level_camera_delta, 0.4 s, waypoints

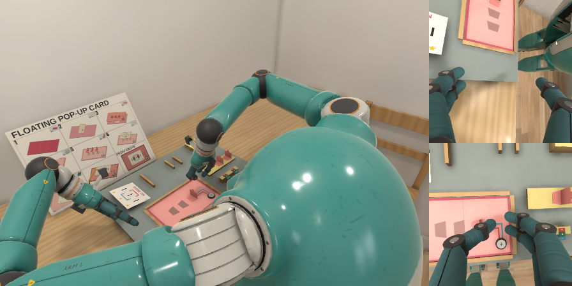R -71 599 718, -20 92 34, 70 -11 71, 12, tips 0 -15 146, 12 14 147, -12 14 146. L -270 582 522, 61 79 10, 64 -42 -64, 110, tips 0 65 146, 12 -63 147, -12 -63 147. Base. Camera 1528, -2 55 83, 100 3 0

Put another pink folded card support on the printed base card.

R577510642500501499499t500500500i500500500m500500500 L500500500500500500499t500500500i500500500m500501500 B500500500
